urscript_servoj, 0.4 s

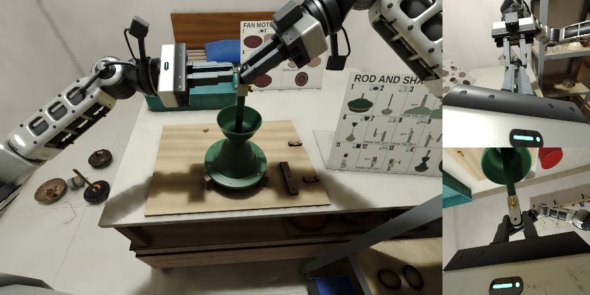R joints 77 26 -55 86 -68 81 137, 459 11 347, -15 76 -63, -98 -20 0, 26. L joints 40 46 -36 111 -54 39 -77, 451 51 345, 20 -98 3, -92 -20 -34, 9. Torso joints 462. Base. Head 8 49. Camera 117 11 513, 65 10 -75, 15 -99 0
servoj([1.3522, 0.4611, -0.9595, 1.5048, -1.1929, 1.4098, 2.3974]) # right
rq_move(194) # right
servoj([0.6944, 0.8014, -0.6288, 1.9376, -0.9342, 0.6865, -1.3409]) # left
rq_move(234) # left
set_torso([0.462])
set_base([0.000, 0.000, 0.0000])
set_head([0.1459, 0.8510])

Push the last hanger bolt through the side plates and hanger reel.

rq_move(255) # right
servoj([0.7178, 0.7784, -0.6584, 1.9314, -0.9623, 0.6672, -1.3214]) # left
rq_move(255) # left
set_base([0.000, 0.000, 0.0002])
set_head([0.1437, 0.8504])
